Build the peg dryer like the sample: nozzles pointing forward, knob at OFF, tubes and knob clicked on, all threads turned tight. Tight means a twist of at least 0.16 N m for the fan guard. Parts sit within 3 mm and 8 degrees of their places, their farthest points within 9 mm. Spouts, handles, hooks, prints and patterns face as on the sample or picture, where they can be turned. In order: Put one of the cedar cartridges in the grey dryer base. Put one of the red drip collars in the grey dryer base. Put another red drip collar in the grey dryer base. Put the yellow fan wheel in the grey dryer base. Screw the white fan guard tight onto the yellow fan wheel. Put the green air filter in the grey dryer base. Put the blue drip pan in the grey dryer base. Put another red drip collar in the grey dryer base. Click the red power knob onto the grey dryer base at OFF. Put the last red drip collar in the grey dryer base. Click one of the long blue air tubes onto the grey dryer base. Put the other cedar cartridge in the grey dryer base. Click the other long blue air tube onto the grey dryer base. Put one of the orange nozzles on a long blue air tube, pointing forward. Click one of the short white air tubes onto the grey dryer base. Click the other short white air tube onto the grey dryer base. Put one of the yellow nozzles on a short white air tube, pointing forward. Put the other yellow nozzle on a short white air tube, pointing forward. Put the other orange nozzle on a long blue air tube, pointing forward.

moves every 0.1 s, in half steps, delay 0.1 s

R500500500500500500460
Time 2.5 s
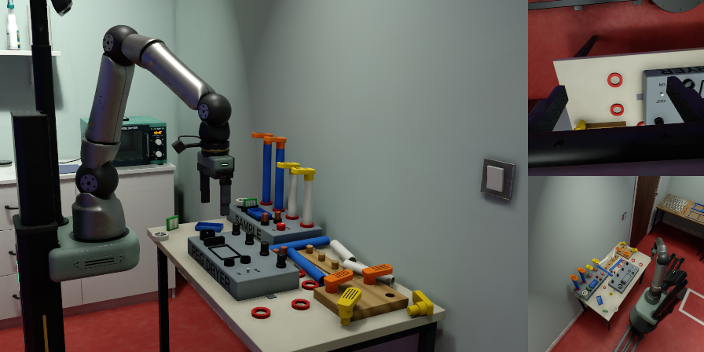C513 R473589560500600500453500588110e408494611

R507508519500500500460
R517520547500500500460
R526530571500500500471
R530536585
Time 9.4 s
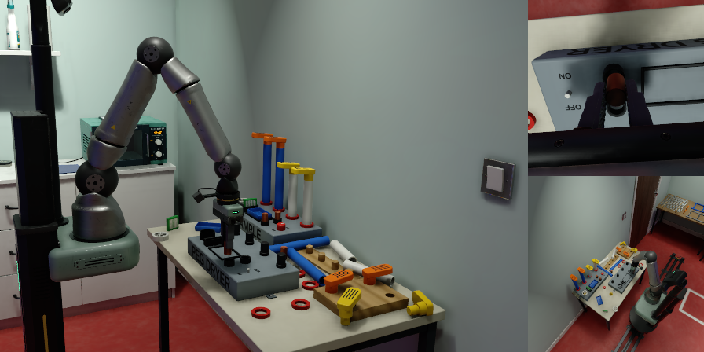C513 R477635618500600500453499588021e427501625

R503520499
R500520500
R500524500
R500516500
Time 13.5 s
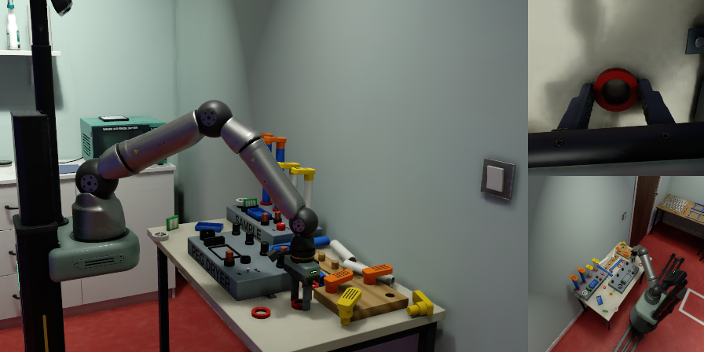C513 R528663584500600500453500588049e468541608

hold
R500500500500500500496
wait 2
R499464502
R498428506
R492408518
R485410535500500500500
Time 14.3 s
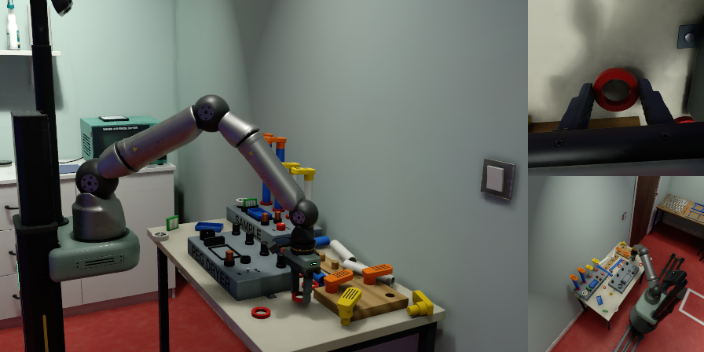C513 R528655585500600500453500588049e465536609

R478420556
R471434573
R467452584
R464464589e460462554
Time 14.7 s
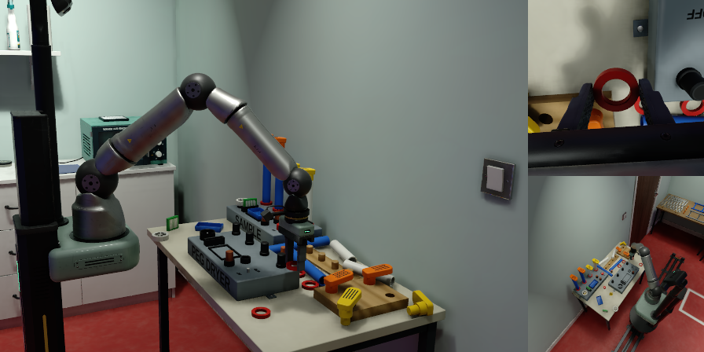C513 R523638596501600500453500588049e455523617

R467484586e469474551
R470502575e480484538
R482506543
hold
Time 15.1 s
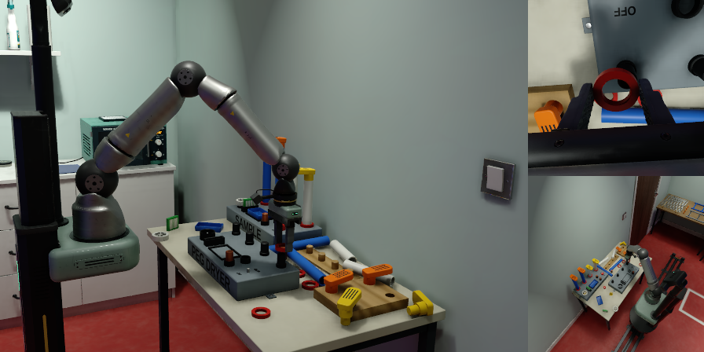C513 R516634614500600500453500588049e448516627

hold
hold
R500528500
R500554500499500502500
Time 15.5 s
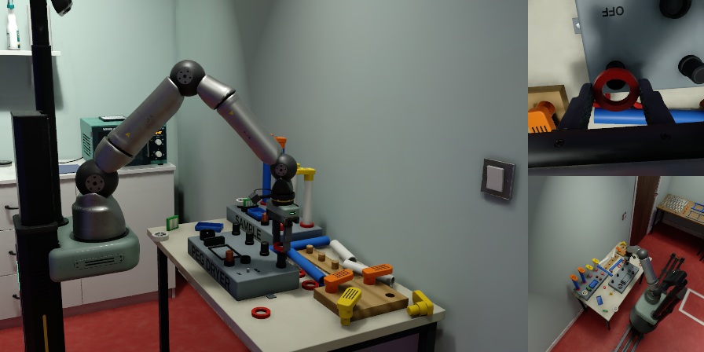C513 R515634616500600500453500588049e448516628

R503556499
R503540499
R500532500
R499528502
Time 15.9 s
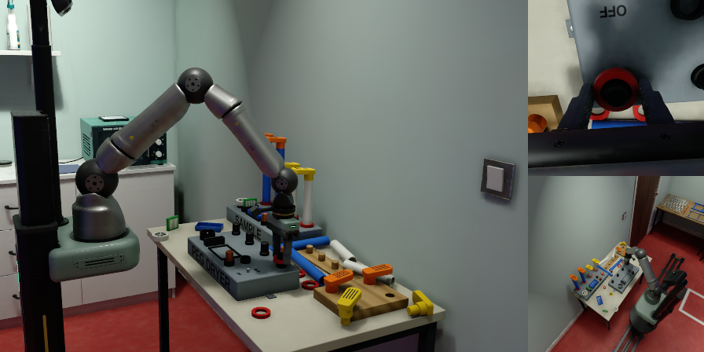C513 R516645616499600500453500588049e454522628

R500516500
hold
R500500500
hold
R500500500500500500512
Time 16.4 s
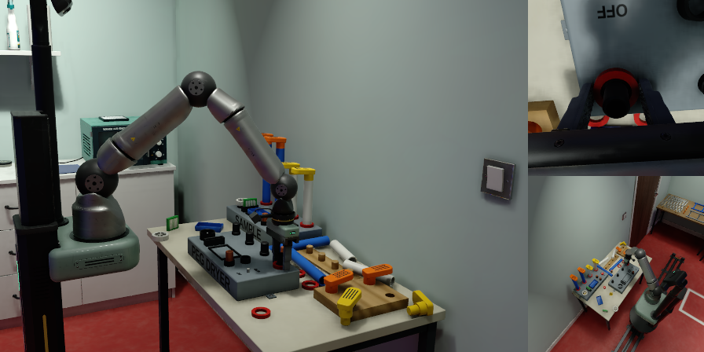C513 R515648616499600500453500588049e455523628

hold
hold
hold
R502496501
R515474498
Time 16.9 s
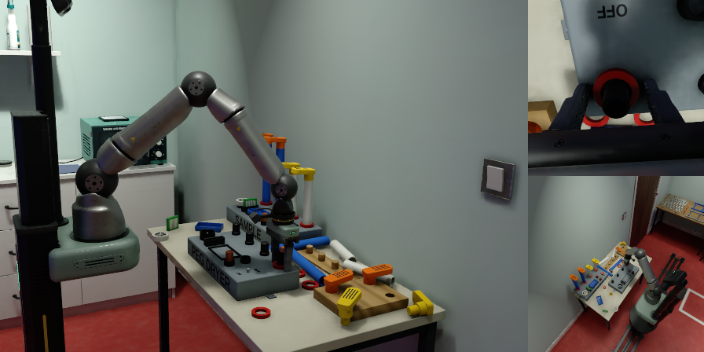C513 R515648616499600500453500588061e455523628

R535456496500500500509
R566468496
R588498494
R575536494
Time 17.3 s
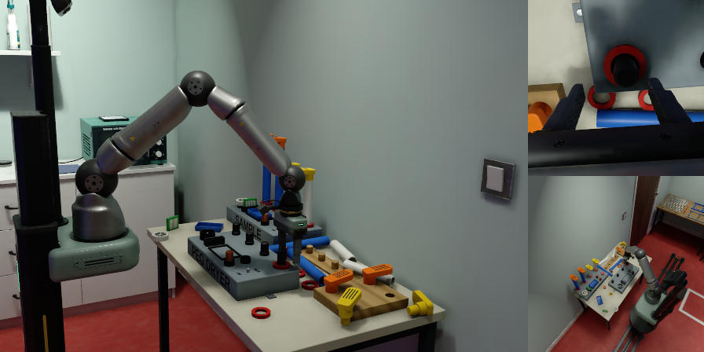C513 R523641616499600500453500588070e456524628

R547556496501500498500
R523542499
R508514500
hold
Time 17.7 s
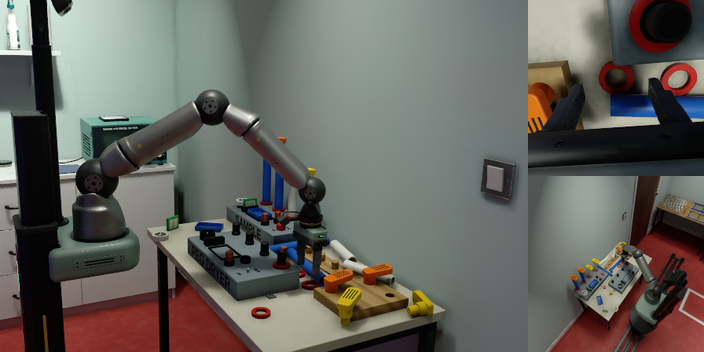C513 R535650615499600500453500588070e465536626

hold
R505536504
R510566507
R509566505
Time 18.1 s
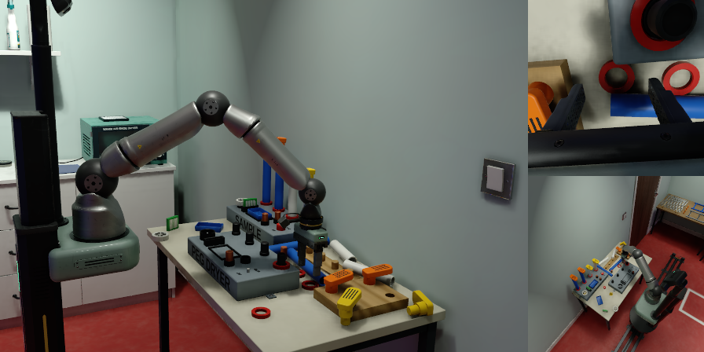C513 R536655615500600500453500588070e468541627

R504542501
R500520500
hold
R500500500
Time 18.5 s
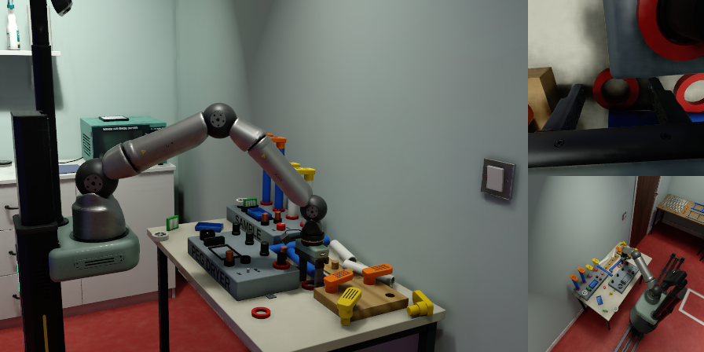C513 R537663616500600500453500588070e470545626

R500500500500500500476
hold
hold
hold
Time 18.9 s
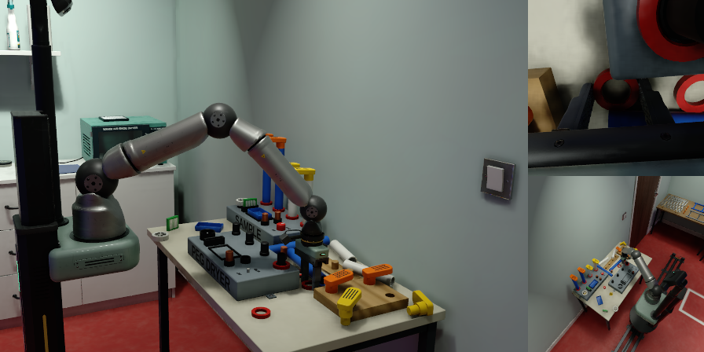C513 R537663616500600500453500588049e470545626

hold
R500500500500500500497
hold
R500500500500500500497
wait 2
R498498499
R496490499
R494466505
R494444519
R491438548
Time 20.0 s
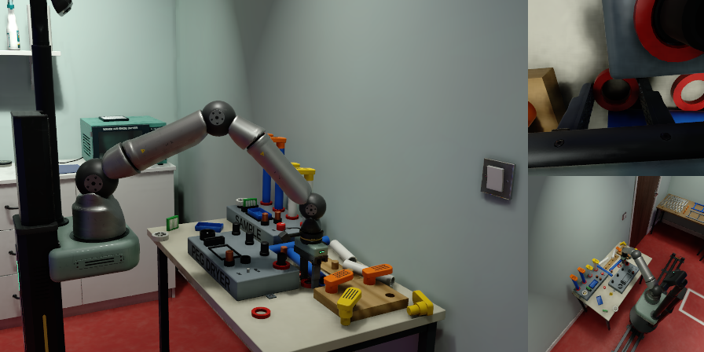C513 R536660616500600500453500588049e468542627

R487446574
R483454589
R478462591
R469468591e466472554
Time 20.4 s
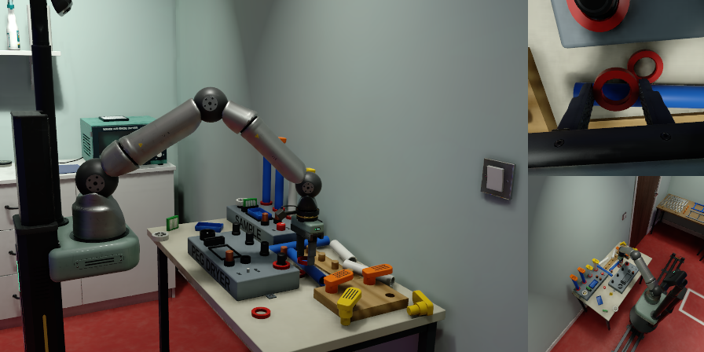C513 R533648630500600500453500588049e462533634

R460468588
R446466579
R433466565
R421468551
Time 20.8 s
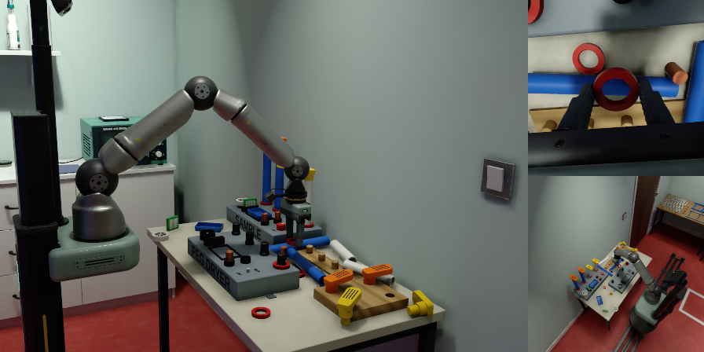C513 R525640649500600500453500588049e453526645

R414468540
R406470531
R406478527
R416496522
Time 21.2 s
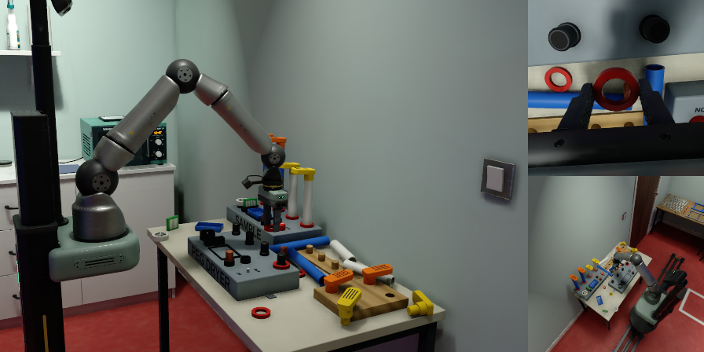C513 R506633659500600500453500588049e439514648

R429512518
R459512510
hold
R500500500
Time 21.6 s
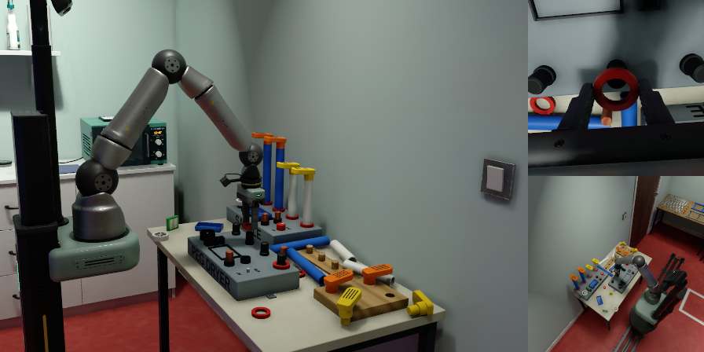C513 R491634663500600500453500588049e431509648

hold
R500504500498500499500
R502528501
R501552503
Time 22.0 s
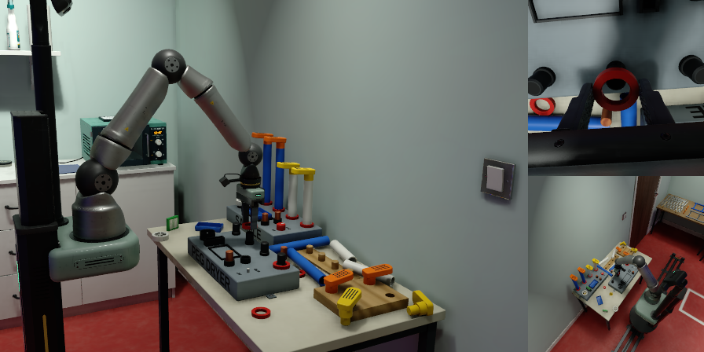C513 R491634663500600499453501588049e431509649

R502552501
R500540500
R500532500
R500528500
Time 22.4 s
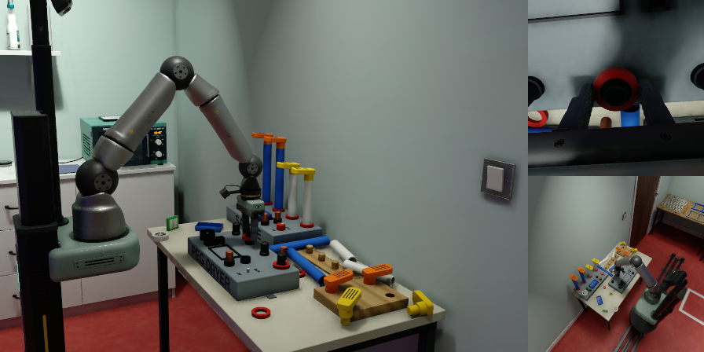C513 R491644663500600499453501588049e437514651

R500516500
hold
hold
R500500500500500500512
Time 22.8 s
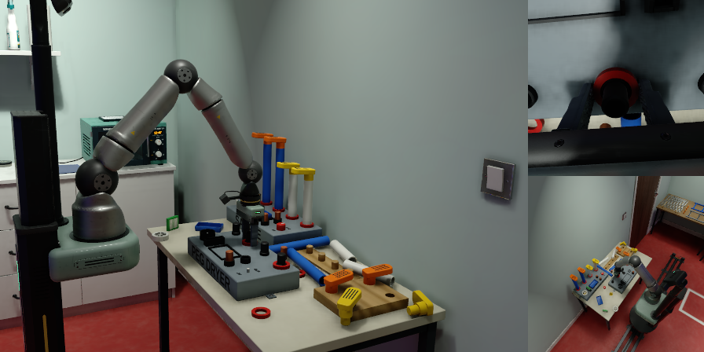C513 R491648663500600499453501588049e439516652

hold
hold
hold
R500482500
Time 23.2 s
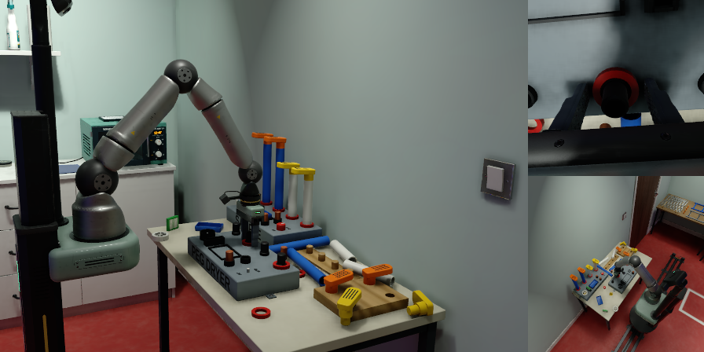C513 R491648663500600499453501588061e439516652

R497452501
R488428511
R475418526
R460428542
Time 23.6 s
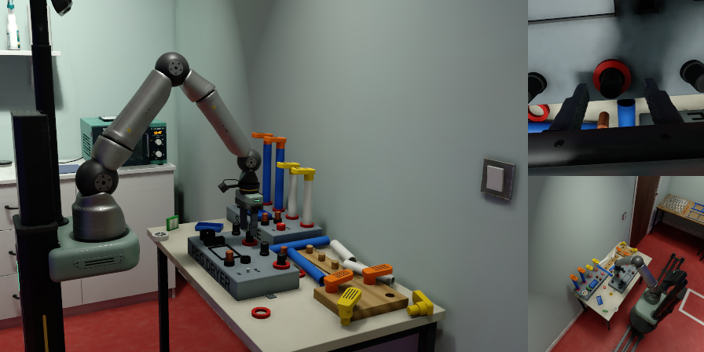C513 R489636665500600499453501588061e433511650

R445446554
R436464564
R432480569
R430494570
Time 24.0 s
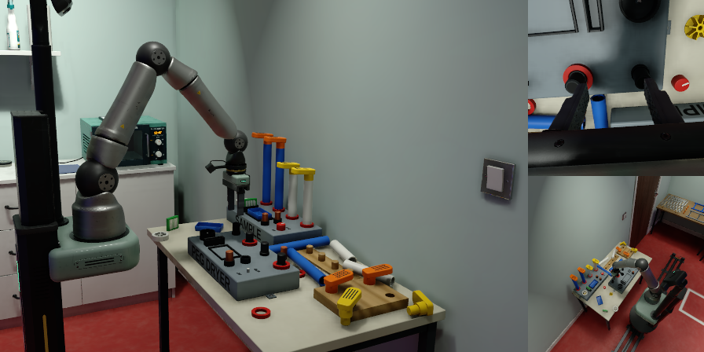C513 R477626677501600499453501588061e420504650

R430502570
R430514568
R433526567e477510539
R439544560
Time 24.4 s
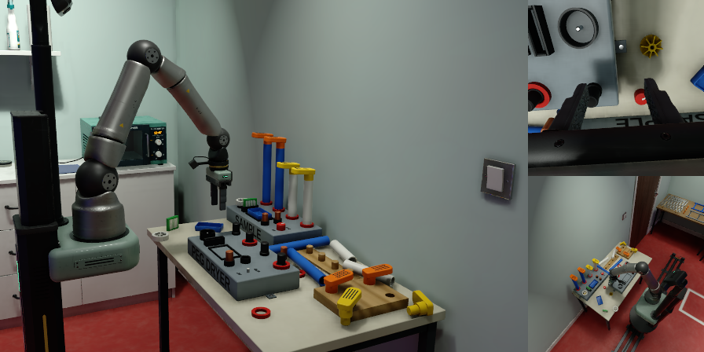C513 R462627692500600499453501588061e412503654

R448564551
R463578537
R479582521
R491562508
